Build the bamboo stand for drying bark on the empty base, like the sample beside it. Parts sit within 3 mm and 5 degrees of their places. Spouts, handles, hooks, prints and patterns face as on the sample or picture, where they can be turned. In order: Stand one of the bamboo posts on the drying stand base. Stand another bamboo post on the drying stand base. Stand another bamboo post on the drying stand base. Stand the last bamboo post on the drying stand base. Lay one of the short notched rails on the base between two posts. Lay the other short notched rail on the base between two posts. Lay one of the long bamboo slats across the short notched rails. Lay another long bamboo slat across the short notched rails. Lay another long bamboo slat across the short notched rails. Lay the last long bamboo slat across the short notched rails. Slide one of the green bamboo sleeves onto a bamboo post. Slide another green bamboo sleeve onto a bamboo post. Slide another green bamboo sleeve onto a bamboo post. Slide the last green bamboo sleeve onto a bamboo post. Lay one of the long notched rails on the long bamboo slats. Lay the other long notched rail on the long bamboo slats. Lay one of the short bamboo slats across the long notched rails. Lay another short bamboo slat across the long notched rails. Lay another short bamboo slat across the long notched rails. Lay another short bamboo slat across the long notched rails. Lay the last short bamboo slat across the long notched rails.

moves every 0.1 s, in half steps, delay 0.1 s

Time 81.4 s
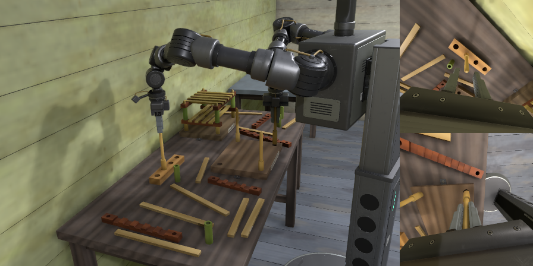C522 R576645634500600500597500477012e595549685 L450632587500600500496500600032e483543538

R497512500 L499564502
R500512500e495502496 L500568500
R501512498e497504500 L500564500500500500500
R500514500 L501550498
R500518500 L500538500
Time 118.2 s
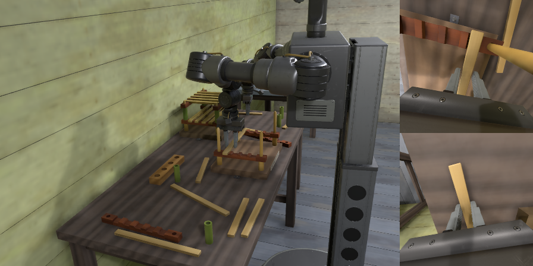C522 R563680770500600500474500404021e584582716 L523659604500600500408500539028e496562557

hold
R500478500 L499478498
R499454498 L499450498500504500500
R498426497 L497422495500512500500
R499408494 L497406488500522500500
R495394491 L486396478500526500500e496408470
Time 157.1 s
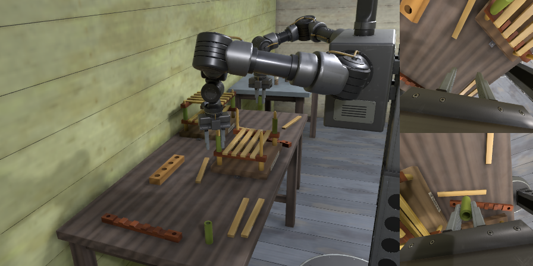C522 R566637690500600501588500453022e620545697 L503638546499600500599501513045e504542489

R435456418e431462458 L487530395499494499500
R435456418e428454449 L487530395500492500500
R435456418e431460447 L487530395500492500500
R434456417e435470445 L488530393500494500500
R437460417e436466437 L488530396500494500500e533534404
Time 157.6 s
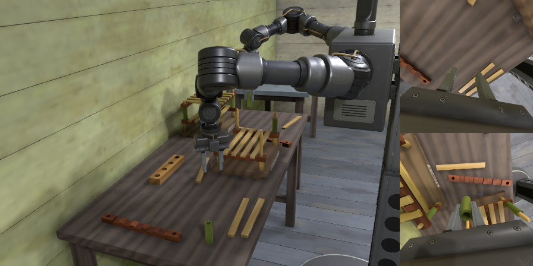C522 R548625668500600500588500453022e601535683 L500646518500600500598500520045e508549462

R441466424e440464433 L487528398500494500500e537542405
R451482439e452478446 L487528395500494500500
R462496453 L487528395499492501500
R483504475 L488528399499492501500
R495504494 L488528405500494500500e548534434
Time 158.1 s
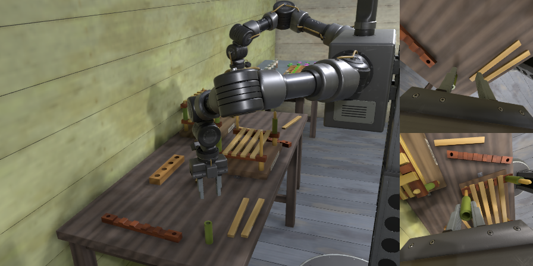C522 R535620651500600500589500454022e590531671 L496654489500600500597500526045e520557439

L490522419500496500500
L494516438499496501500
L497508467
L499504490
L499500501
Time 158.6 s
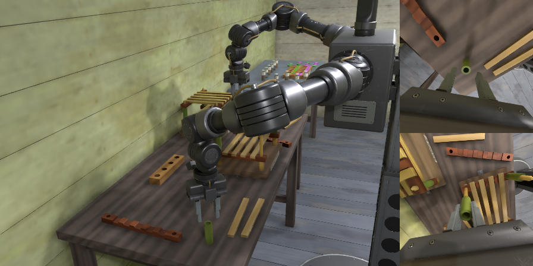C522 R535620651500600500589500453022e590531671 L495659473500600500596500529045e527561430

hold
L501502501
R500504503 L501518501
R498512504 L500536503499498499500
R498522504 L499548501
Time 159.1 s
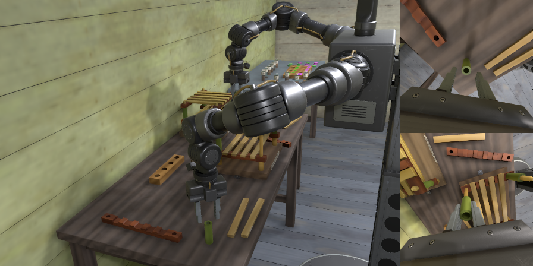C522 R535621651500600500589500453022e589532671 L495661473500600500596500529045e526563432

R500530503e496510501 L499548501e493526510
R501542501e494526505 L500538500
R501552499e491540508 L501524499
R501566499e490544507
R500574503 L500502500
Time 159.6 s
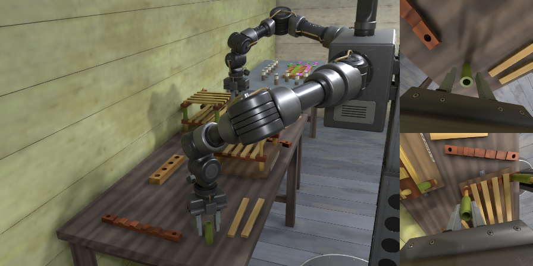C522 R535632651500600500589500453022e587540672 L494671473500600499595500530045e524567434

R499570501 L500500500
R500558500
R501544499
R501528499
R500514500
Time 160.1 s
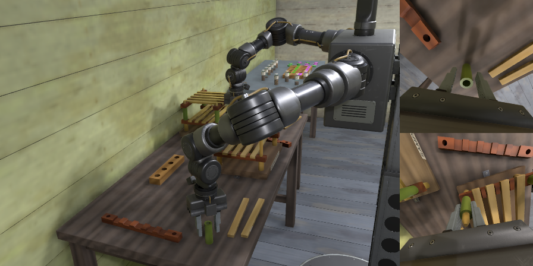C522 R535647652500600500588500453022e585550672 L494671473500600499595500530045e524567434

R500508500
R500504500
hold
hold
hold
R500502500499502501518 L500500500500500500460
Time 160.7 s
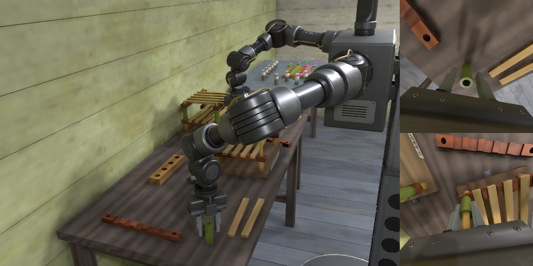C522 R535649652500600500588500453022e585550672 L494671473500600499595500530045e524567434

L500500500500500500460
R500502500500500500500 L500500500500500500460
L500500500500500500462
R500498500 L500500500
hold
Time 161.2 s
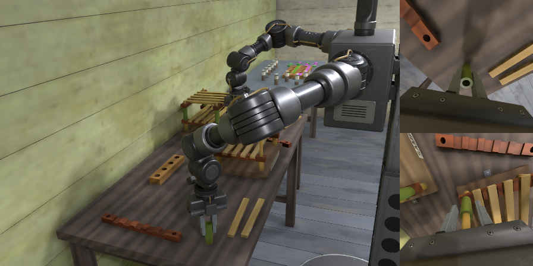C522 R534649652500600500588500453040e585551672 L494671473500600499595500530022e524567434

hold
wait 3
R500478500 L505476506
R500452500 L514452515
R503424500 L530436535
R504410502e517434498 L548432554
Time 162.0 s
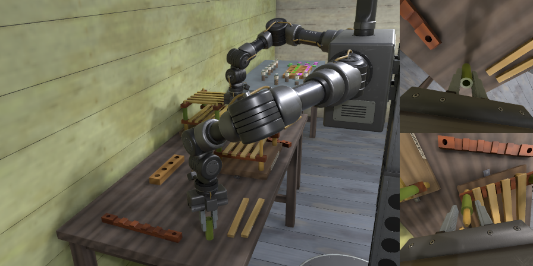C522 R534642652500600500588500453040e586545673 L496665476500600499595500530022e525564432

R507422505500494500500e517442498 L557434567
R512444510499486499508 L561436574
R526478525499476499500 L562440573
R538500538500468500500 L560440573e466456548
R548516543500464500500 L552450561e469450548
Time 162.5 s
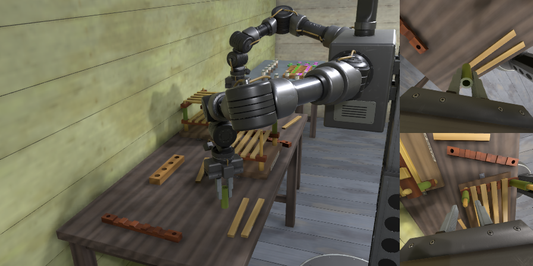C522 R539628655500600500594500465048e593535676 L511648493499600500595501530022e519557440

R548520540500462500500 L539462545e476460542
R547524539500462500500 L525480524
R544526536500462500500
R543532534500462500500
R540536534500462500500e533530532
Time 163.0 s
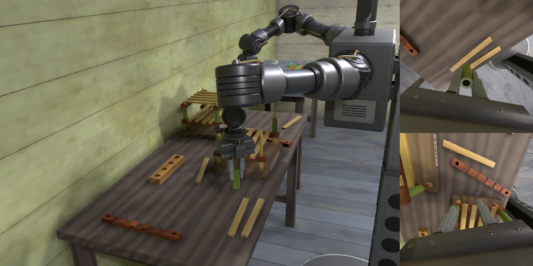C522 R551634666500600500600500499048e604537686 L518641501500600499595500530022e516552445

R536542532500462500500e527538529
R533550530500462500500
R527554524500462500500e515544519
R522558518501462499500e514546517
R516560515500462500500
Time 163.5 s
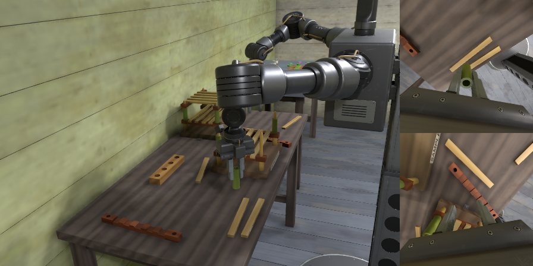C522 R560647673500600500594500534048e609548692 L518641501500600499595500530022e516552445

R514562512500462500500
R508562509500462500500e501548507
R507560505500464500500e498552504
R503550503500470500500
R500536500501478501500
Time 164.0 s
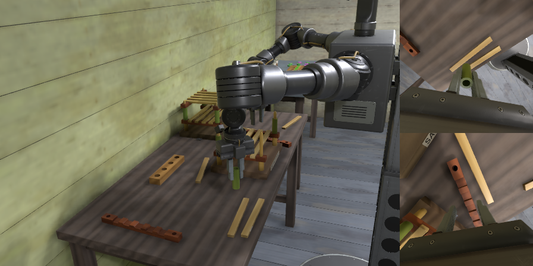C522 R562663676501600500577499564048e609559693 L518641501500600499595500530022e516552445

R501522499501488501500
L500500500
hold
hold
R499516501
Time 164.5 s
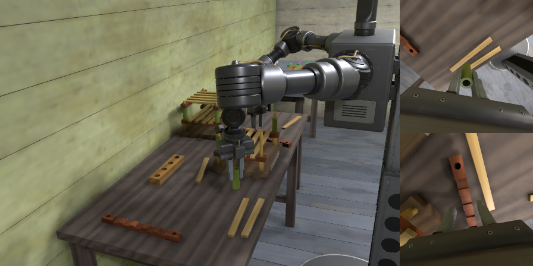C522 R562667676500600500572500570048e608561693 L518641501500600499595500530022e516552445

R497534503
R499548501
R500548500499500501500e499548499
R500538500e503542500
R501524501
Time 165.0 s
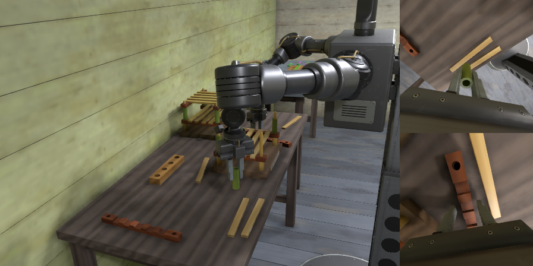C522 R562678676500600500572500570048e608570692 L518641501500600499595500530022e516552445

R500510500
hold
hold
R501500499500500500460
R500500500500500500460
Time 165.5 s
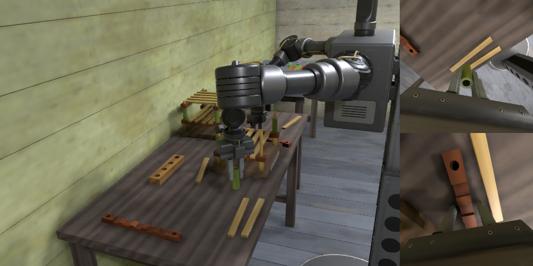C522 R562679676500600500572500570047e608571692 L518641501500600500595500530022e516552445

R500500500500500500460
R500500500500500500467
hold
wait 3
R501478499 L512492524e485484525
R501454499 L522482550e472462558
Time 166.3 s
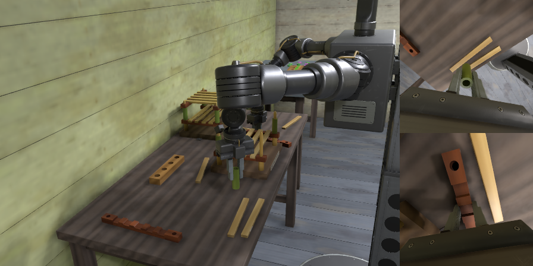C522 R562679676500600500572500570027e608570692 L518641502500600499595500530022e515551447

R501430499 L533474573e463452586
R504416496 L541470588e463456608
R505404485 L545466595e467456618
R508408473 L545466595e477458619
R511426468 L545466595e486462620
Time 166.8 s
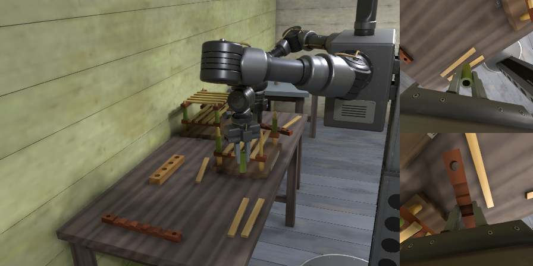C522 R563658674499600500572501570027e612556695 L528634524500600499595500530022e507539476

R511450471 L543466596e496460619
R508476482 L543468596e506462615
L543468596e514464609
L543466596501502499500e523466604
L543466596e529466599
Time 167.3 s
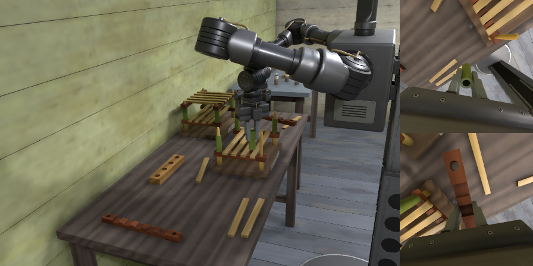C522 R565649669500600500572500570027e613552694 L540625549500600499595500530022e509528507

L543470594
L541476588
L533490573
L524504552
L510508526
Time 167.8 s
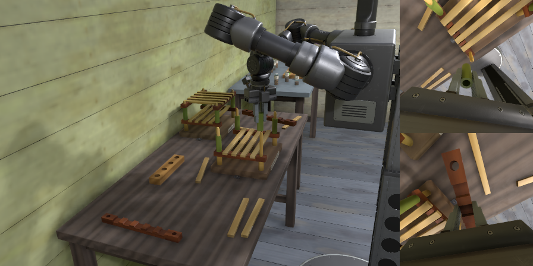C522 R565649669499600500572500570027e613552694 L550619572500600499596500529022e516525529

hold
L499500499
hold
hold
L500506500497500500500
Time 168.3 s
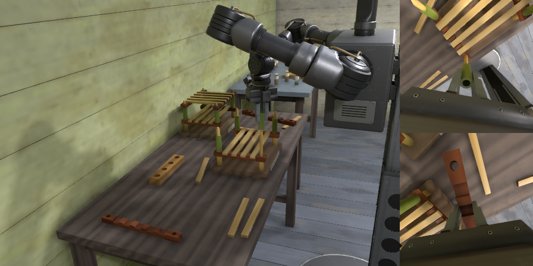C522 R565649669499600500572500570027e613552694 L551620574501600500596499529022e516525530

L499514499
L497522497499498501500
L499528499
L500540500500500500500
L500554500
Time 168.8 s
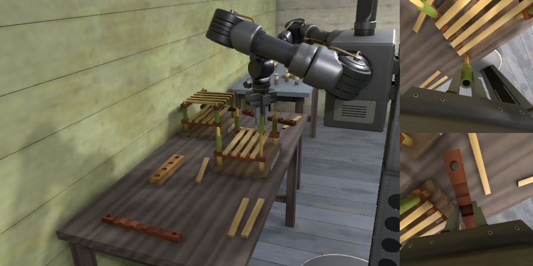C522 R565649669499600500572500570027e613552694 L550625574500600499595500530022e515531533

L500568500
L500574500e494554522
L501568499
L501560499
L501542499
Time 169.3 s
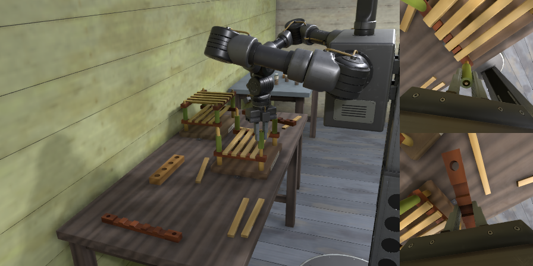C522 R565649669499600500572500570027e613552694 L550643574500600498596500529022e513545537

L499526499
L500514500
L500510500
hold
hold
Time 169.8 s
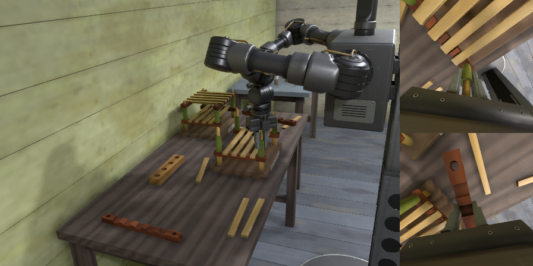C522 R565649669499600500572500570027e613552694 L550649574500600499596500529022e513549538

hold
L500500500500500500518
hold
hold
hold
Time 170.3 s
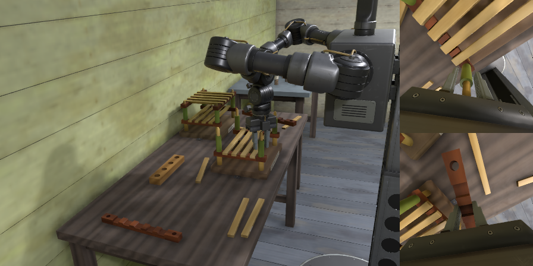C522 R565649669499600500572500570027e613552694 L550649574500600499596500530040e513549538

L501500499
hold
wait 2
L500476500
L500450500
L500422500
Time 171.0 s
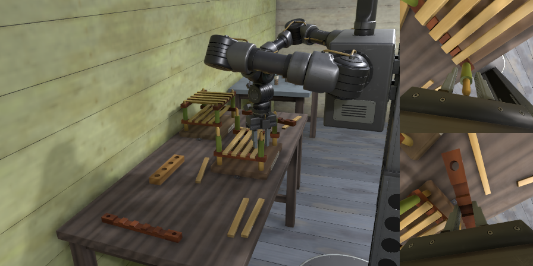C522 R565649669500600500572500570027e613552694 L550644574500600499596500529040e513545537

R501496499500502500500 L500406497500498500500
R506482495499508499500 L496416496500490500500
R513464488499516499500 L493440493500480500500e508446473
R529450476500526500500 L482460484499470499500e500466467
R547446462501532499500 L473476476499464499500e492480459
